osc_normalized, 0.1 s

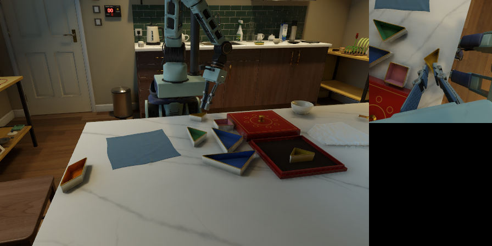R 254 111 77, 16 -32 -93, -86 -51 2, 17. Base. Camera 1358 -216 477, -90 18 -40, 20 98 0

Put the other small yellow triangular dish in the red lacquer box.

[-0.023, -0.002, 0.002, -0.026, -0.031, -0.091, 0.75, 0.000, 0.000, 0.000]
